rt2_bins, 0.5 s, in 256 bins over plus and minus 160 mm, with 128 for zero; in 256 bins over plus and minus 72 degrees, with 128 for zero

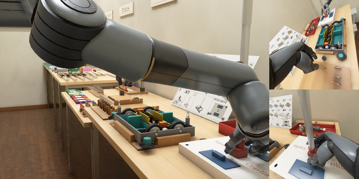R 559 -325 877, -2 64 -77, 100 3 0, 51, tips 17 14 124, 27 81 125, 6 81 125, -13 41 66. L 448 260 973, -1 0 -100, -68 73 1, 16, tips 16 -30 124, 25 -63 124, 6 -63 124, -13 -40 66. Base. Camera 84 -846 1130, 34 92 -16, 94 -35 0

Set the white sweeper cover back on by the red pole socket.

0 128 130 125 128 128 128 164 128 132 128 128 122 128 128 122 128 128 128 128 128 128 128 128 128 128 212 128 128 128 128 128 128 128 128 128 128 128 128 128 128 128
